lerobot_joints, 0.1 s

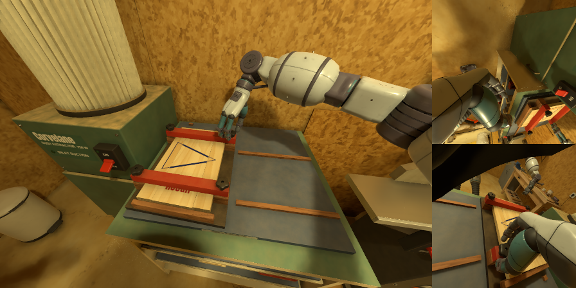R joints 125 33 -86 80 126 -91 -87, 748 -69 907, 1 1 -100, -71 70 0, 47, tips 21 24 153, 30 92 155, 6 92 155. L joints 109 140 -97 130 147 -60 83, 297 473 912, 51 -86 0, 0 0 100, 45, tips 21 -25 153, 30 -90 154, 6 -90 155. Torso joints 294. Base. Head 0 40. Camera 259 0 1253, 77 0 -64, 0 -100 0
{"right_j1.pos": 125.2, "right_j2.pos": 32.6, "right_j3.pos": -86.1, "right_j4.pos": 80.2, "right_j5.pos": 126.1, "right_j6.pos": -90.7, "right_j7.pos": -86.5, "right_grip.pos": 40, "right_thumb_x.pos": 20.8, "right_thumb_y.pos": 24.2, "right_thumb_z.pos": 152.9, "right_index_x.pos": 30.0, "right_index_y.pos": 91.8, "right_index_z.pos": 154.5, "right_middle_x.pos": 5.9, "right_middle_y.pos": 92.0, "right_middle_z.pos": 154.5, "left_j1.pos": 108.7, "left_j2.pos": 139.7, "left_j3.pos": -97.1, "left_j4.pos": 130.4, "left_j5.pos": 146.9, "left_j6.pos": -60.5, "left_j7.pos": 83.4, "left_grip.pos": 38, "left_thumb_x.pos": 21.5, "left_thumb_y.pos": -24.8, "left_thumb_z.pos": 152.7, "left_index_x.pos": 30.0, "left_index_y.pos": -90.4, "left_index_z.pos": 154.4, "left_middle_x.pos": 6.2, "left_middle_y.pos": -90.5, "left_middle_z.pos": 154.9, "t1.pos": 294.4, "forward.pos": 0.0, "left.pos": 0.0, "turn_left.pos": 0.0, "pan.pos": -0.1, "tilt.pos": 40.1}

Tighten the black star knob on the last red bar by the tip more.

{"right_j1.pos": 125.3, "right_j2.pos": 28.6, "right_j3.pos": -86.3, "right_j4.pos": 75.9, "right_j5.pos": 125.7, "right_j6.pos": -100.0, "right_j7.pos": -97.5, "right_grip.pos": 40, "right_thumb_x.pos": 20.2, "right_thumb_y.pos": 24.3, "right_thumb_z.pos": 153.2, "right_index_x.pos": 30.0, "right_index_y.pos": 92.1, "right_index_z.pos": 154.5, "right_middle_x.pos": 5.9, "right_middle_y.pos": 92.0, "right_middle_z.pos": 154.6, "left_j1.pos": 108.7, "left_j2.pos": 139.7, "left_j3.pos": -97.3, "left_j4.pos": 130.6, "left_j5.pos": 146.8, "left_j6.pos": -60.3, "left_j7.pos": 83.3, "left_grip.pos": 38, "left_thumb_x.pos": 21.5, "left_thumb_y.pos": -24.8, "left_thumb_z.pos": 152.7, "left_index_x.pos": 30.1, "left_index_y.pos": -90.9, "left_index_z.pos": 154.7, "left_middle_x.pos": 6.2, "left_middle_y.pos": -90.8, "left_middle_z.pos": 154.4, "t1.pos": 296.5, "forward.pos": -0.1, "left.pos": 0.0, "turn_left.pos": 0.0, "pan.pos": -0.1, "tilt.pos": 40.1}
